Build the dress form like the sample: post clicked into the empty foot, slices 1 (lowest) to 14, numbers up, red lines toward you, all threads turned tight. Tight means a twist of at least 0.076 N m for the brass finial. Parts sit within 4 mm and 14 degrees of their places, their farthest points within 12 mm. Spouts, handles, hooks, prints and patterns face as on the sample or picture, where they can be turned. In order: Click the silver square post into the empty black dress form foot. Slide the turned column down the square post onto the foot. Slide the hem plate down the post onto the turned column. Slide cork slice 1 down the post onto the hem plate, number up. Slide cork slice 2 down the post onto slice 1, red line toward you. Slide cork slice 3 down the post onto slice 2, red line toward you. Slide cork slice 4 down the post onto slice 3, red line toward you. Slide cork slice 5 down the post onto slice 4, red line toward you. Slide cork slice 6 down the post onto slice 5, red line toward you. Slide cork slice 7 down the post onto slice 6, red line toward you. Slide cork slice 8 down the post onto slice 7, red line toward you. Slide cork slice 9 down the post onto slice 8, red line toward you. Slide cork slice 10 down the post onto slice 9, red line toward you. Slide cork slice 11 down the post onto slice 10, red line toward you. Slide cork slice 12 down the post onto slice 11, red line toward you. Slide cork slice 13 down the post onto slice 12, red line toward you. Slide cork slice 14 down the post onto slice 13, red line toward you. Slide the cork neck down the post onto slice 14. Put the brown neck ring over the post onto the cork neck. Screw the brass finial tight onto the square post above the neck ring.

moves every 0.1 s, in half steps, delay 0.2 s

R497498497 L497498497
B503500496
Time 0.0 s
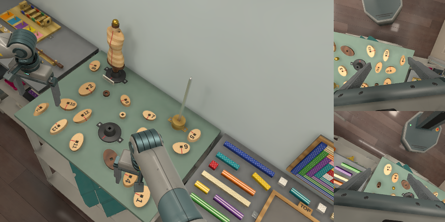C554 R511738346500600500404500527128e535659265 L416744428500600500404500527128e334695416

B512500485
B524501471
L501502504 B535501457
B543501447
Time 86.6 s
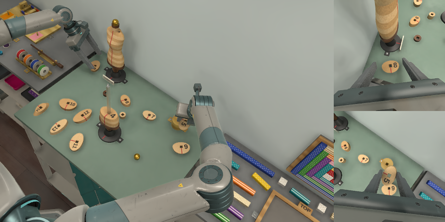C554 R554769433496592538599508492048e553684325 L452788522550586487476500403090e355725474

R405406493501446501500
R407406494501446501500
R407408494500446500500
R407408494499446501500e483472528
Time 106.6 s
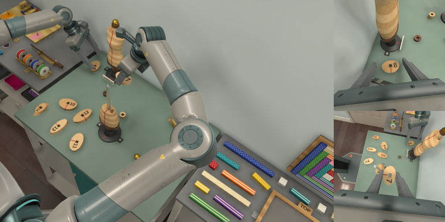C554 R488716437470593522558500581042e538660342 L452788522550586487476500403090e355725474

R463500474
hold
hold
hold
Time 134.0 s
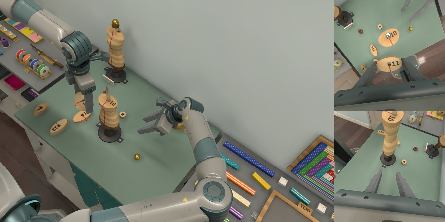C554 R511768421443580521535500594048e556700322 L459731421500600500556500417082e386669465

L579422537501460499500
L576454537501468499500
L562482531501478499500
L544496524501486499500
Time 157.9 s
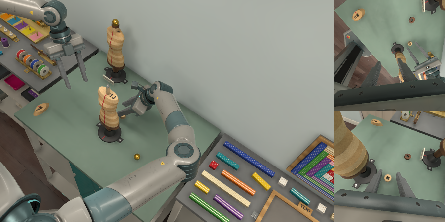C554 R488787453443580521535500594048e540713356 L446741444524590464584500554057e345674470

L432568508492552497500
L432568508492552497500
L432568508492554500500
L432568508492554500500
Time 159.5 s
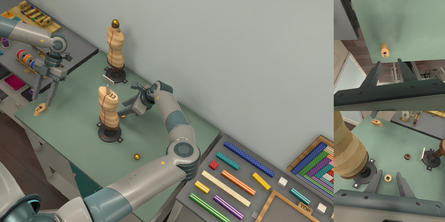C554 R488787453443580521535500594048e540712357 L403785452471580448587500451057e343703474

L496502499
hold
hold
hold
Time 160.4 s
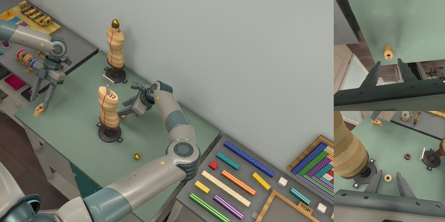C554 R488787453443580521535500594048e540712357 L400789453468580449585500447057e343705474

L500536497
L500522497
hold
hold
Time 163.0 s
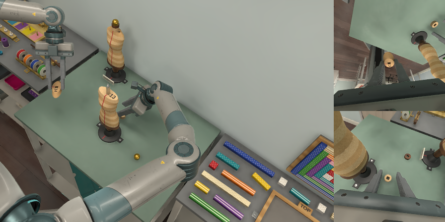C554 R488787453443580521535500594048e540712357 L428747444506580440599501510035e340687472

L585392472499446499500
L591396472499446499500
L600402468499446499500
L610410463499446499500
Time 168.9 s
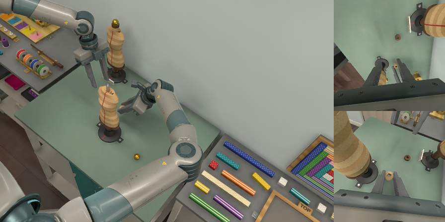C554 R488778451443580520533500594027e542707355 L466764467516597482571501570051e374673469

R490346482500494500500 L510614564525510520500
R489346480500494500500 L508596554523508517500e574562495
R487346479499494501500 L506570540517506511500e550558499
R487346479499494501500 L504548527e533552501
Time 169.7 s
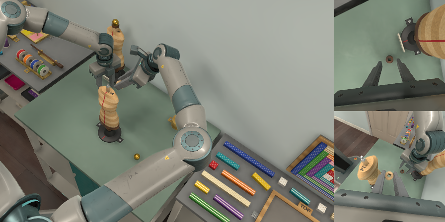C554 R485734446442580517528500596027e541683351 L469789481500600499576501564051e392686468

R463400432500496500500e503446463
R458436426500496500500e509460458
R465470436
R473490450
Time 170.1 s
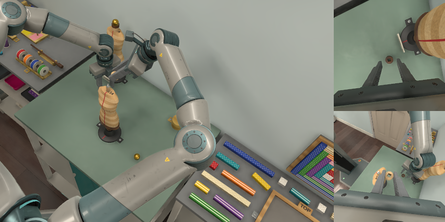C554 R480714438442580516526500597027e541672346 L469790481500600500577500564051e392687468

R485500470
hold
hold
hold
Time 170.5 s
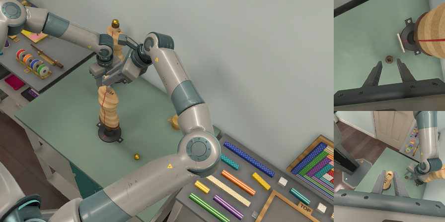C554 R477713430442580515525500597027e543669340 L469790481500600500577500564051e392687468

R497498497
hold
hold
hold
hold
L497498500
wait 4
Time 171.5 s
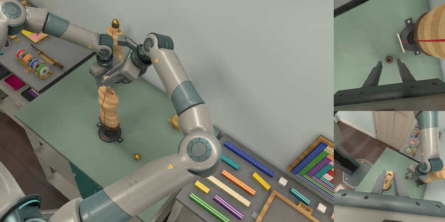C554 R476713430442580515525500597027e543669340 L469790482500600500577500564051e392687468

R497506497 L499506499
R496516499 L499516499
R496526499 L499534499
R497534497 L500546497
R497542497 L500546497
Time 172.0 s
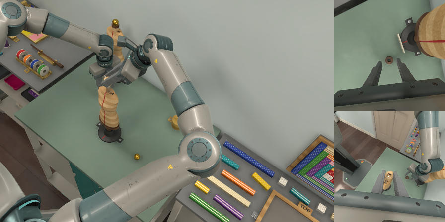C554 R476714430442580515525500597027e543670340 L468791482500600500577500564051e392687468

R499548499 L499536499
R499542499 L497522497
R500534497
L499502499
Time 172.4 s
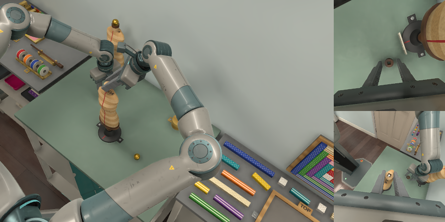C554 R476721430442580515525500597027e544673340 L469798482499600500577500564051e393692468

R499510499 L499500499
hold
R497500497500500500516 L499498499500500500476
hold
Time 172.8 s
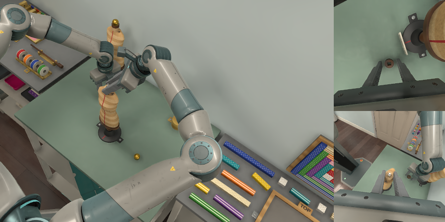C554 R476724430442580515525500597027e545675340 L469799482500600500577500564051e393693468

hold
hold
R499498499
L499498499500500500496
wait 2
R510492496 L500484497
R523484492 L499466496501502499500
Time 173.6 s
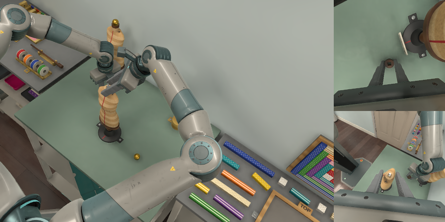C554 R476724430442580515525500597043e545676340 L469799482500600500577500564030e394693468

R550474479500500497500e510492476 L500434489501512499500
R574472463499498496500e516492462 L501404479500524500500
R589498442497492489500e520496452 L506380466500536500500
R592534425496486482503e523504446 L507370456499544501500
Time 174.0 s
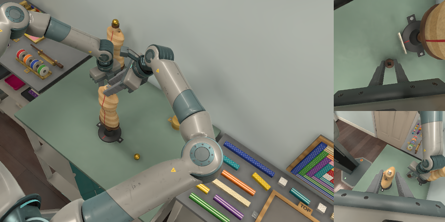C554 R479723429442580515525500597043e546675338 L469795481500600500578500563030e392690468

R584574420494482472500e520512458 L507368451499548501500
R572600422494480466500e518518465 L507372448499552501500
R558618431494478463500e514522477 L507378445500552500500
R550628439494478463500e511524489 L507382445500552500500
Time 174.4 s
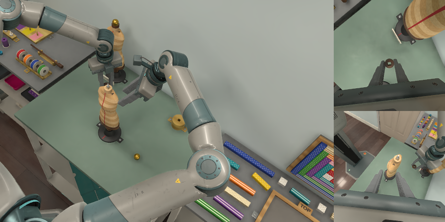C554 R493726419448585511520500598046e549675330 L470776476500600500589500545031e390679467

R544634445496476462500 L507384445500552500500
R538636451497476460500 L507384445499552501500
R534638458499476462500 L507386445499552501500
R527640465500478463500e500534523 L507388445499552501500
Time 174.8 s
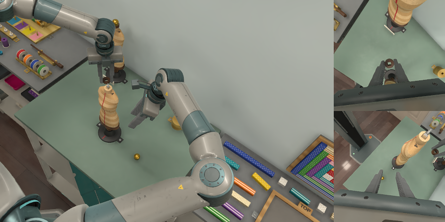C554 R502745409464593503508500600046e551678326 L471757467500600500598500518031e388669464

R523640472501480465500e496534533 L507388445500552500500
R516636479503480466500 L509388441500554500500
R509622486503482472500 L509386435499554499500
R504602490503486477500 L510388428500552500500
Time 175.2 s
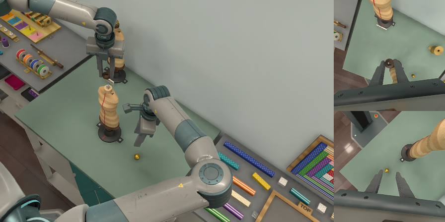C554 R507770403486599499494500600046e552684329 L473738458500600500599500486031e388659460

R500576494501490484500 L512396415500552500500
R499552496501494490500 L514406404500550500500
R499528499 L514434398499544501500e533464465
R499512499 L514460404499536501500
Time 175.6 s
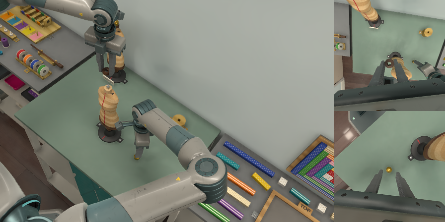C554 R508785402497600499487500599046e551689333 L475723448500600500592500462031e389654456

L511484421499526501500
L509496446
L503502469499508499500
hold
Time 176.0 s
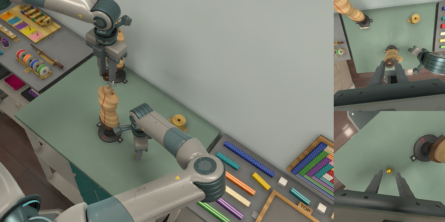C554 R509789401499600500486500599046e551691334 L477714432499600500581501442031e395648451

hold
L497498497
hold
hold
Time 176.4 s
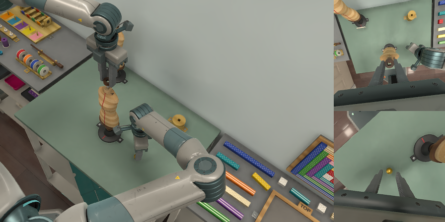C554 R509789402499600500486500599046e551691334 L478715430500600500580500440031e395648450

R499506499500500497500 L497506500
R497518500 L497516500
R497534500 L497526500
R497546500e499528513 L497532500
R499546499e497528514 L497532500
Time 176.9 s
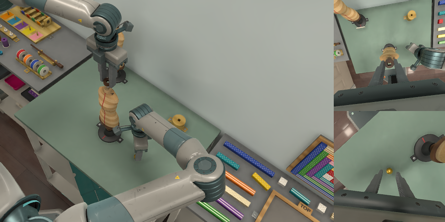C554 R509790401500600500486500599046e551691335 L478716430500600500580500440031e395648451

R499536499e497518511 L497528500
R499522499e499514507
L499508499
R499504499 L499502499
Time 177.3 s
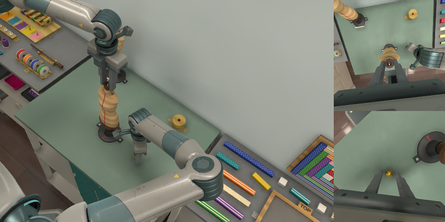C554 R509797402500600500486500599046e551695337 L478721430500600500580500440031e395650452

hold
hold
R497498500500500500474 L497498500500500500516
hold
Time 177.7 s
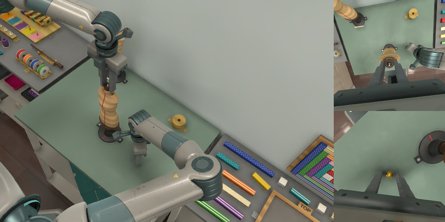C554 R508799402500600500486500599046e551696337 L478722430500600500580500440031e396651452

hold
hold
hold
R499498499500500500494
hold
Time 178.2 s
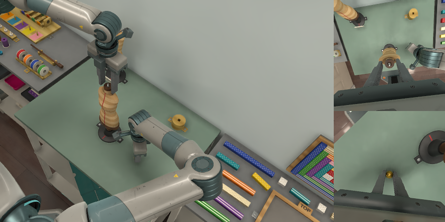C554 R508799402500600500486500599025e551696337 L478722430500600500580500440047e396651452

hold
R499484499 L503492506
R499468499 L508484517
R497434500500494500500 L510476544
R496406501500486500500 L504476569
R492380506500478500500e494430486 L477496588
R486364508500472500500 L447522595
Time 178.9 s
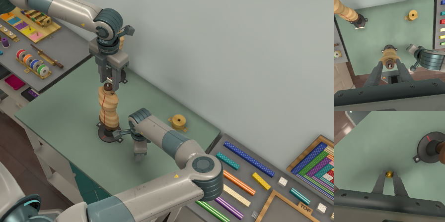C554 R509793402500600500485500599025e551692335 L480720434500600499580500440047e396652453

R480356514500468500500 L422546592
R473354518500466500500 L409558585
R469356523499464499500 L402564578e408540546
R466358525499464499500 L402568575
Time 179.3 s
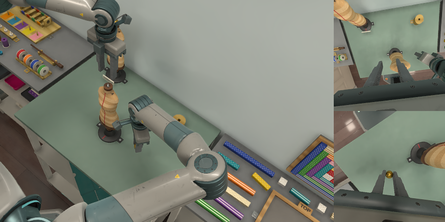C554 R507773403500600500470500595025e549680333 L472723448500600499580500440047e386657459

R463358531500464500500e465430524 L402568572
R460360534500462500500e462432527 L405566569
R456362535500462500500e459438532 L416558561
R453364538500462500500e455440537 L429548551
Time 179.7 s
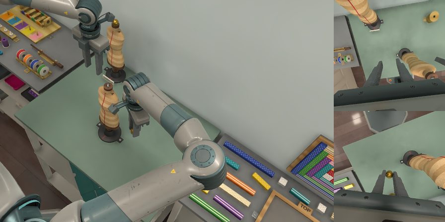C554 R503753407500600500454500589025e546671335 L459733459500600499580500440047e374661464

R449368542500464500500e449442542 L448536535
R445372547500464500500 L465522524
R435384554500466500500 L480512514
R428400561500468500500
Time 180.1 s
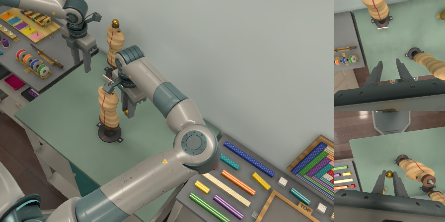C554 R496732413500600500437500578025e539661340 L448741468500600499580500440047e362667468

R426432562500474500500
R429460559500478500500e436484569
R445484547
R460496531501490501500
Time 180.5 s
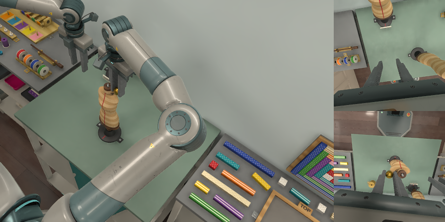C554 R484715424500600499423501564025e526654353 L445743470500600499580500440047e360668469

R477502517
hold
R497500500
hold
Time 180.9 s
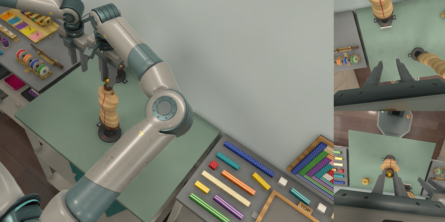C554 R478714430500600500420500560025e522653357 L445743470500600499580500440047e360668469

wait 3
R501498496 L501496496
hold
R501498496
L501498496
hold
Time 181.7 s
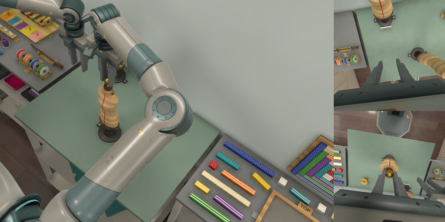C554 R478715430500600500420500560025e522653357 L445743470500600499580500440047e360668469

hold
R501502496
R500504494
R500508494
R499508496
R500510497
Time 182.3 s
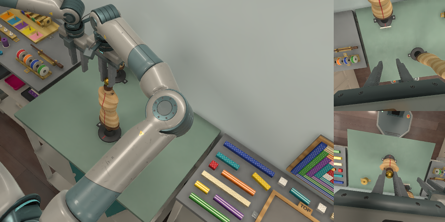C554 R478715430500600500420500560025e523654357 L445743470500600499580500440047e360668469

R500510497
R500512497
R500510497
hold
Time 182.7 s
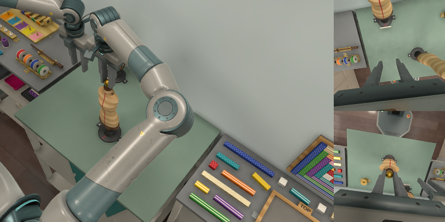C554 R478717430500600500420500560025e523654357 L445743470500600499580500440047e360668469

R500502497
hold
hold
R500498497500544500500
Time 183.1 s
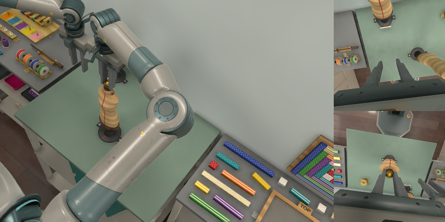C554 R478718430500600500420500560025e523655358 L445743470500600499580500440047e360668469

R500498497500588500500e486474494
R500498497500624500500
R499498496501638499500
R500498497500644500500e475458489
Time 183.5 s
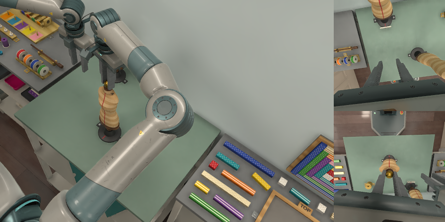C554 R478718430500600500438500579025e523654357 L445743470500600499580500440047e360668469

R500498497500646500500
R500498497500646500500
R499498496500646500500e465454490
R500498497500646500500
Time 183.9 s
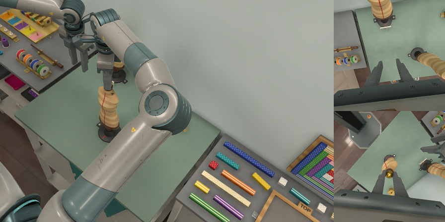C554 R478718430500600500510500599025e519647355 L445743470500600499580500440047e361668469

R500498497500646500500
R500498497500646500500e453452493
R500498497500646500500
R500498497500646500500
